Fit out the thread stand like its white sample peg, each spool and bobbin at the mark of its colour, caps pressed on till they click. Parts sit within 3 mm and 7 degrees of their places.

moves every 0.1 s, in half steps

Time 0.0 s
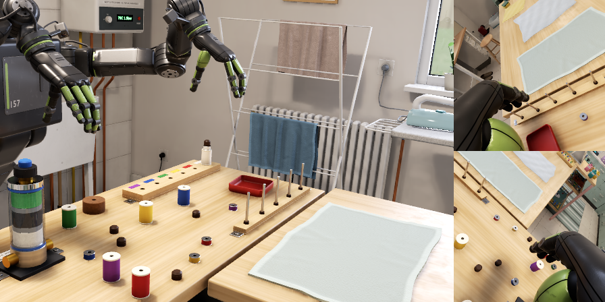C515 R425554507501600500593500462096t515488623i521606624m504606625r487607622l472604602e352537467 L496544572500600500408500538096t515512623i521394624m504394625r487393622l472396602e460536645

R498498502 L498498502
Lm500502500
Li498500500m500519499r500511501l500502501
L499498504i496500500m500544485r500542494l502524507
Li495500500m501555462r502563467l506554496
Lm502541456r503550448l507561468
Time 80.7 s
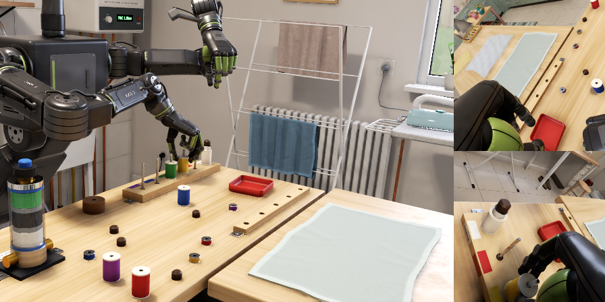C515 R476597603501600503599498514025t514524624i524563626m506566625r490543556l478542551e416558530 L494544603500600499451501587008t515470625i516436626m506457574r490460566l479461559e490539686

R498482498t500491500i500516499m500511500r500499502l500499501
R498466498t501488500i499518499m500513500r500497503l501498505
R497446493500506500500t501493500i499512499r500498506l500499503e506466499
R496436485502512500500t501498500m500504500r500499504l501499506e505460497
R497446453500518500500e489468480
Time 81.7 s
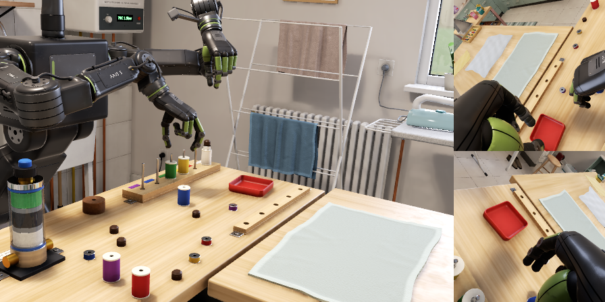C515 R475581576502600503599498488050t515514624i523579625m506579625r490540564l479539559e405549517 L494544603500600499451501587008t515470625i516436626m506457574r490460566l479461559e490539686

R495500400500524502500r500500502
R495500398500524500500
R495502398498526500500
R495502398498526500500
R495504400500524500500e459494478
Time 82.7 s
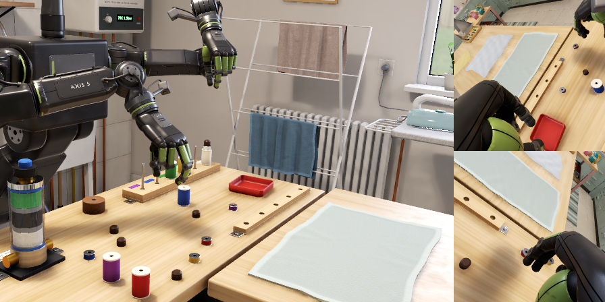C515 R473584521501600503583500444050t515514624i523579625m506579625r490540566l479539559e382550504 L494543603500600499451501587008t515470625i516436626m506457574r490460566l479461559e490539686

R495508400498524500500
R495508402498524500500e488498496
R495508402498524500500e490496497
R497510402498524500500e498500500
R495512402500524500500e506500501
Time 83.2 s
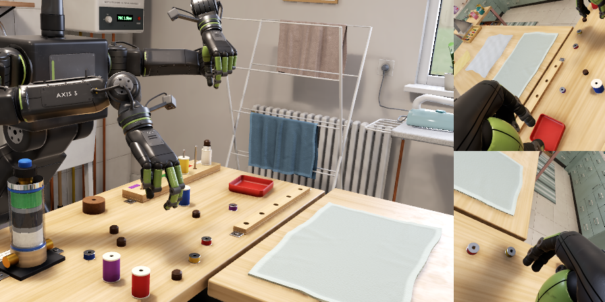C515 R472587493501600502568500427050t515514624i523579625m506579625r490540566l479539559e378550503 L494544603500600499451501587008t515470625i516436626m506457574r490460566l479461559e490539686

R497508402500524500500
R495512402498524500500
R497510402498524500500
R494514404498526500500
R495514410498524500500
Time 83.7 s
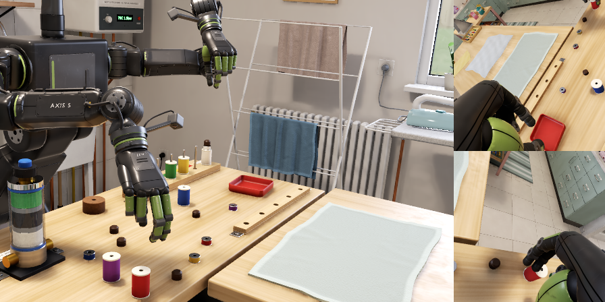C515 R471591466502600502550501413050t515514624i523579625m506579625r490540566l479539559e383550504 L494543603500600499451501587008t515470625i516436626m506457574r490460566l479461559e490539686

R496514422498524500500
R497512437498524500500
R499512455498520500500
R498512473498514500500
R498508488
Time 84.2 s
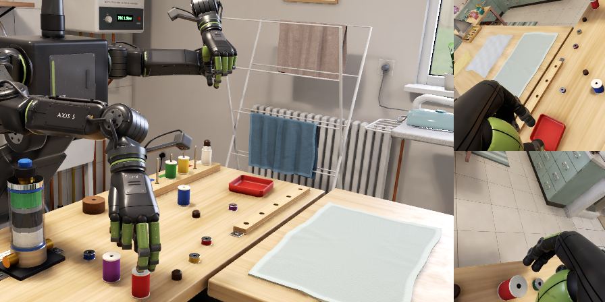C515 R471596450502600502532501405050t515514624i523579625m506579625r490540566l479539559e393550509 L494544603500600499451501587008t515470625i516436626m506457574r490460566l479461559e490539686

hold
hold
hold
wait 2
R499496504
R499496506
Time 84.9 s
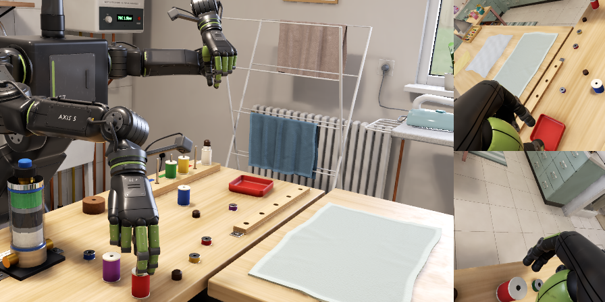C515 R471596450502600501532501405050t515514624i523579625m506579625r490540566l479539559e394550510 L494543603500600499451501587008t515470625i516436626m506457574r490460566l479461559e490539686

hold
R498498502
R498498502
hold
R497504504t500505500i500496500m500495500 L506496503
